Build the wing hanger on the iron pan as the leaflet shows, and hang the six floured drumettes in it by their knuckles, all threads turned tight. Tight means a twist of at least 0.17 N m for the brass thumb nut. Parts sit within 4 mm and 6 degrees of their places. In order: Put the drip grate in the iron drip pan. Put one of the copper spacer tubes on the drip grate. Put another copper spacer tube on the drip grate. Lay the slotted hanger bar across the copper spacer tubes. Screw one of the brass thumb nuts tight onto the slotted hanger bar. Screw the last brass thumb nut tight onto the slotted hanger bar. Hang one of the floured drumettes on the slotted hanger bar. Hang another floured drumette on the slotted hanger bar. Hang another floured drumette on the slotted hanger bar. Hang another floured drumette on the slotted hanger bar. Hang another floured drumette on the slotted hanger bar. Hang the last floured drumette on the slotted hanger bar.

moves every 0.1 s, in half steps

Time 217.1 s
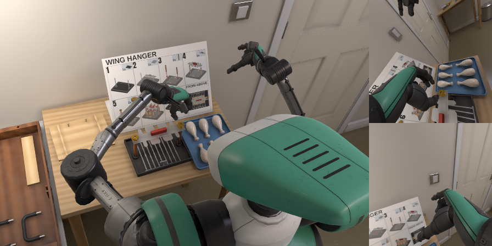C549 R561697500442570541537478590065t515492624i515600625m506543574r490540566l479539560e627733422 L516742474510599504439509421029t515476624i524431625m506431625r490460566l478460560e453701383

R474484468514470478500t500512502i500488502m500500498r500500498l500501498 L475444496505464482500
R476492469514468478500t500504500i500497500m500501500r500499500l500501500 L472450494505464482500
R477498472514468478500t500501500i500498500r500500501 L465458493503464481500
R478506473516468479500t500507501i500492501m500500499r500500499l500500499 L461464493503464481500
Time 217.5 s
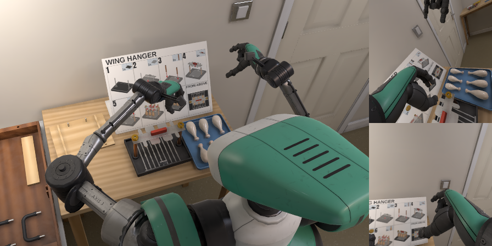C549 R556696494445575537513464593056t515498625i515594626m506544574r490540566l479539560e631731422 L510732473520597511462518409029t515476624i524431625m506431625r490460566l478460560e446698376

R479512475516470479500t500501499i500500499m500500501r500501500l500499500 L456472492503464481500
R481520476516470479500t500500499i500500499 L453478491505464482500
R483526477516470479500t500497498m500500501r500500501l500500501 L449482489505464482500
R485536481514468478500t500502499i500499499 L445488488505464482500
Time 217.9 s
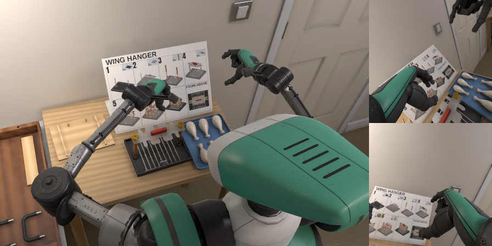C549 R553701489449579534487454588053t515500624i515592625m506544574r490540566l478539560e636730420 L501727471528594520489524404029t515476624i524431625m506431625r490460566l478460560e440699367

R486542483514468478500t500506501i500493501m500500499l500501499 L442492489505464482500
R488548484514470478500t500516500i500484500m500500497r500500497l501500497 L440498488505464482500
R490552485516470479500t500502500i500498500m500499500r500500501l501500500 L439500487505464482500e480502453
R490552485515470481500t500508500i500494500m500500499r500500499l501500500 L437502486503464481500
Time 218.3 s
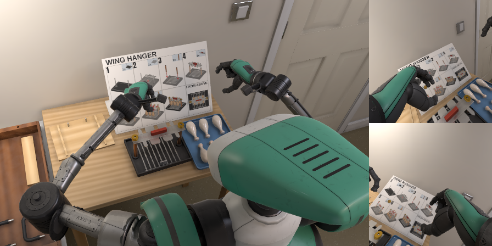C549 R550711486455583532462450577039t515510625i515583626m506543573r490540565l479539558e643729416 L489727469533589532516528405029t515476624i524431625m506431625r490460566l478460560e436700358

R489554487515470481500t500497500i500505500m500500502r500500502l500500502 L436500488503464481500
R489556487514470478500t500500499i500501500 L436500488505464482500
R489554487514468478500t500498499r500500501 L439500487505464482500
R490554485514468478500 L439502487505464482500
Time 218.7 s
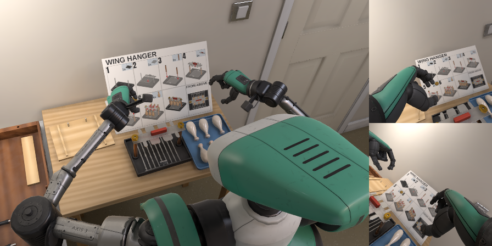C549 R548722483461587532439450561040t515509624i515585626m506544574r490540566l479539560e648727413 L476727467535583543543527414029t515476624i524431625m506431625r490460566l478460560e433701349

R490554485516470479500t500508500i500491499m500500499r500500499l500500499 L439502487505464482500
R490554485516470479500t500503500i500499499m500500499r499500500l501500500 L439502487505464482500
R488554484516470479500t500504500i500498500m500499500r499500500l501500500 L439502487505464482500
R489554487514470478500t501511499i501492499m500500499r500500498l500500499 L440502488505464482500
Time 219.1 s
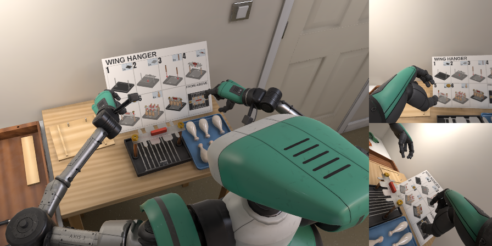C549 R546733480468588534421455541033t515514624i515581625m506543574r490540566l479539560e651725413 L464727465532577554566523428029t515476624i524431625m506431625r490460566l478460560e432703343

R487554486514468478500t500501500i500497500m500500501r501500500l499500500 L440504488505464482500
R489554487514468478500t500501500i500498500l500500501 L442508489503464481500e497496485
R488554484516470479500i499501501m500500501r500500501l501500501 L442512489503464481500
R490554485516470479500t500501500i500498500l501500500 L447514489505464482500
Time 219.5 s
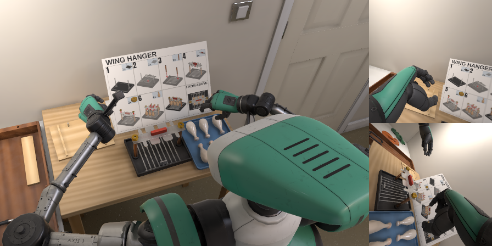C549 R544745478474589537408466519028t515517624i515577625m506543574r490540566l479539560e650723415 L452728463527572564584515448029t515476624i524431625m506431625r490460566l478460560e432702339

R488554484516470479500t500512499i501488499m500500498r500500498l500500498 L451520490505464482500
R488554484515468476500t500504500i500496500m500500499r499500500l500500499 L453524491505464482500
R488554484515468476500t500508499i500492499r500500499 L456532490505464482500
R490556485514470478500t499498501i499501501m500500501r500500501l500500501 L461534493504466484500
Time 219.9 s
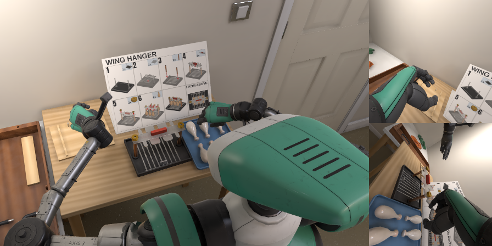C549 R542756475480589541402480495016t515525623i515569625m506543573r490540565l479539559e647724417 L442733461519566572596505471029t515476624i524431625m506431625r490460566l478460560e432705338

R488556484516470479500t500502500i500496499 L467536494504468484500
R489560483516470479500t501510498i502489497m500500498r500501498l500500498 L480528496502476488500
R490568485516470479500t500501500i500498500m500500501r500500501l501500500 L490516497
R493568487511476483500t500504500i500497500m500500499r500500499l501500500
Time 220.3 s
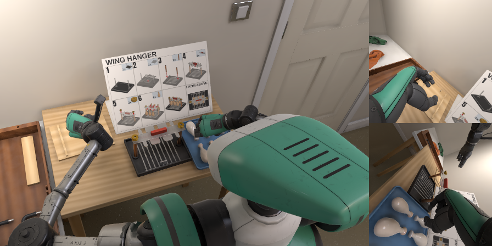C549 R540769472484587547404496473010t516529623i516564624m506543573r490540565l479539559e644726418 L438738460513564575599499484029t515476624i524431625m506431625r490460566l478460560e433708339

R495560493506486489500t499495502i498506502m500500502r500500502l500500501
R497540496i499504501r500500501l500500501
R501518498 L500498500
R501504498t500499500i500501500
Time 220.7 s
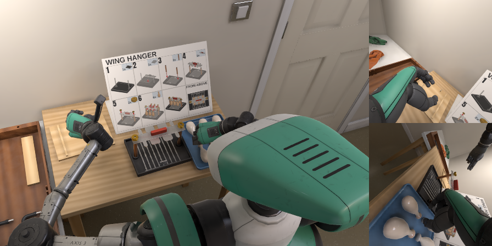C549 R540776472485587547405500470015t515525625i515568626m506543574r490540566l479539560e641728418 L438738461513564575599499484029t515476624i524431625m506431625r490460566l478460560e433708339

hold
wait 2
R507506508
R511512513
R510520510
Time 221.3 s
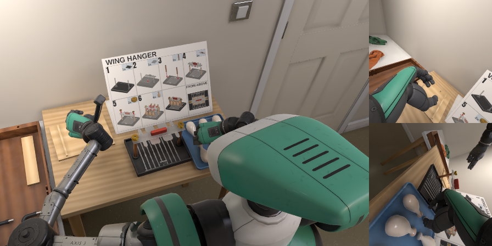C549 R541777473485587547405500470015t515525625i515568625m506543575r490540566l479539560e642728418 L438738460513564575599499484029t515476624i524431625m506431625r490460566l478460560e433708339

R504524505
R500528500
R500528500
R499524497
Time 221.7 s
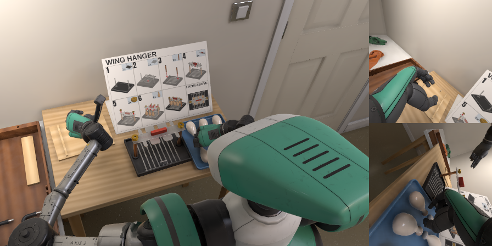C549 R541782474485587547405500470015t515525625i515568625m506543575r490540566l479539560e641730417 L438738460513565575599499484029t515476624i524431625m506431625r490460566l478460560e433708339

R500516500
R500508500
hold
hold
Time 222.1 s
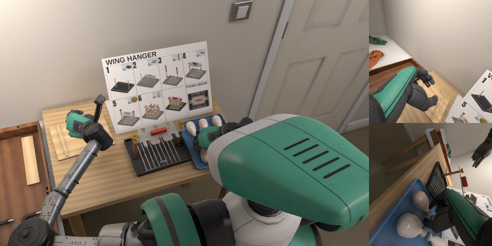C549 R541785474485587547405500470015t515525625i515568625m506543575r490540566l479539560e640731417 L438738460513565575599499484029t515476624i524431625m506431625r490460566l478460560e433708339

Rt500504500i500497500
Rt500506500i500495500
Rt500506500i500495500
Rt500505500i500495500
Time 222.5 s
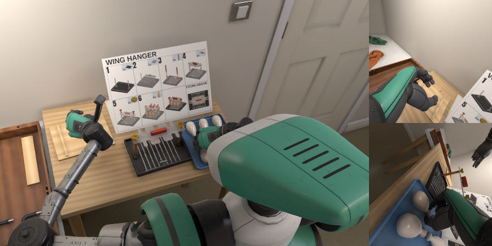C549 R541784474485587547405500470008t515531625i515564626m506543575r490540566l479539560e640731417 L438738460513564575599499484029t515476624i524431625m506431625r490460566l478460560e433708339

Rt500505500i500495500
Rt500503499i500497499
Rt501506498i501494498m500500497r500500497l500500498
hold
Rt501508498i501493498m500500497r500500497l501500497
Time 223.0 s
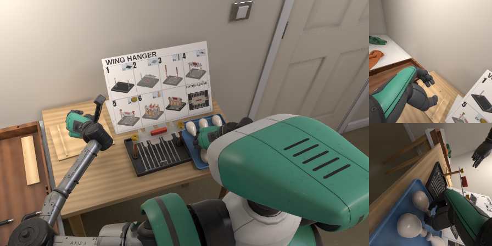C549 R541784474485587547405500470006t515532624i515562625m507543572r490540564l479539558e640730417 L438738460513565575599499484029t515476624i524431625m506431625r490460566l478460560e433708339

Rm500500497r500500497
Rm500500497r500500497l501501497
hold
Rt500507498m500500497r500501498
Rl500501499
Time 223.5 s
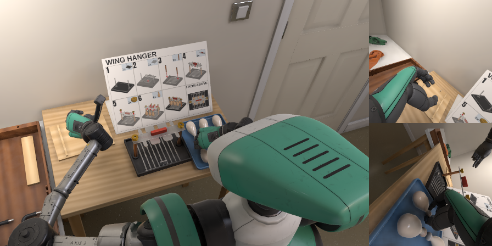C549 R541784474485587547405500470006t515532624i515562625m507544568r490541560l479540555e640730417 L438738460513564575599499484029t515476624i524431625m506431625r490460566l478460560e433708339

hold
hold
R500478500t501506499i501494499r499501499
R500454500
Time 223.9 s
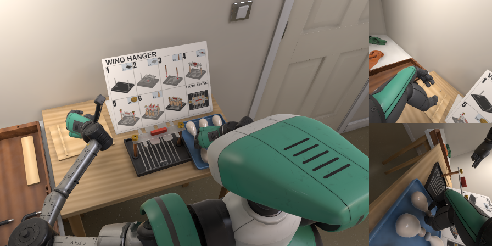C549 R541782474485587547405500470006t515532625i515562626m507544567r490541559l479541554e641730417 L438738461513565575599499484029t515476624i524431625m506431625r490460566l478460560e433708339

R500434500t501505499i501495499r499500500
R499428497502500501500m500500501r500500501l500499501
R495412497504500502500
R491396495508500502500r500500501
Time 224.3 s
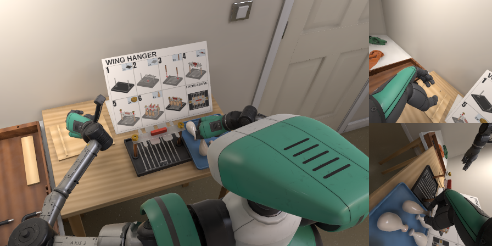C549 R540766473484586549405499470005t515533625i516562626m507543568r490541560l478540555e643726419 L438738461513564575599499484029t515476624i524431625m506431625r490460566l478460560e433708339

R489384492508498502500m500500501r500500501
R488380489510498503500t500503499
R477384483510498503500m500500501r500500501l501500501
R466392475512498504500t499499501i499501501m499500506r500499505l501499505
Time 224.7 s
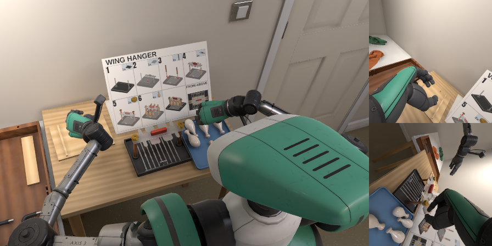C549 R537743471482581555405500469000t516536623i516558625m507543569r490541561l479540556e643721422 L438738460513564575599499484029t515476624i524431625m506431625r490460566l478460560e433708339

R444412461513496505500t500501501i500498501
R422436447513496505500t500502501
R408464435512498504500t500505500i501495500
R402486429512498504500t500505500i501495500
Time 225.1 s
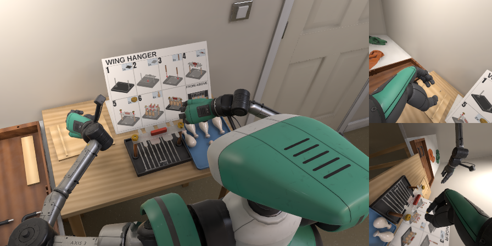C549 R521731460479576561405500467000t515539625i517555626m506543574r490540566l479539560e633722428 L438738460513565575599499484029t515476624i524431625m506431625r490460566l478460560e433708339

R425500446t499505500i500495500
R462502473504498502500t500504499i500496499m500500499r500500499l500500499
Rt500505498i500495498m500500497r500500498l500500498
Rt501505499r500500497
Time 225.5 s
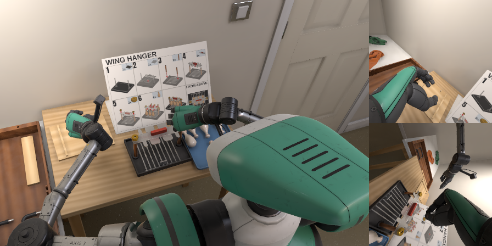C549 R514731455477574563406500467000t515540625i517550625m506543572r490540564l479539559e624725429 L438738460513564575599499484029t515476624i524431625m506431625r490460566l478460560e433708339

R502498501t500504499i500499500r500500499
Rm500500501r500500501
Rt500504499i500501500l500500501
Rt501506498i501496499
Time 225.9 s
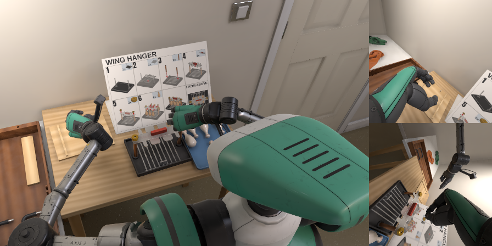C549 R514731455477574563406500466000t515540625i517552626m506543572r490540565l479539559e624725429 L438738460513564575599499484029t515476624i524431625m506431625r490460566l478460560e433708339

Ri501496499m500500499r500500499l500501499
Rt500505498i500498499
Ri500497499
hold
Rt501503499i501500500
Rt501505499i501499500m500500501
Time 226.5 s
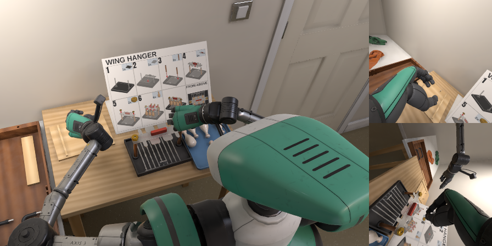C549 R514731455477574563406500466000t515540625i517551625m506543571r490540564l478540557e624725429 L438738460513565575599499484029t515476624i524431625m506431625r490460566l478460560e433708339

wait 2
Ri500497499m500500499
Rr500501499
Rl501500499
R502502501m500500499
R516514509498500499500t500502498i500498499
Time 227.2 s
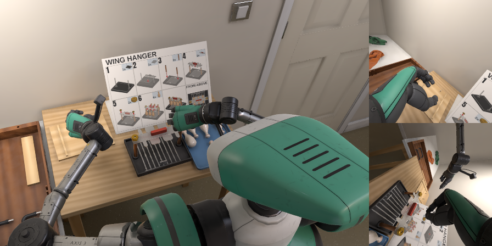C549 R514731455477574563406500466000t515541625i517552626m506543571r490541563l479540557e624725429 L438738460513564575599499484029t515476624i524431625m506431625r490460566l478460560e433708339

R534532521495498497500t500500499i500500499m500500502r500500502l500500502
R554550531493496496500t500493499i499508500m500500503l500499502
R565560540490496497500t500497500i499504500m500500503l500499502
R570566542490496497500t500492500i499508500r500500502l500500501
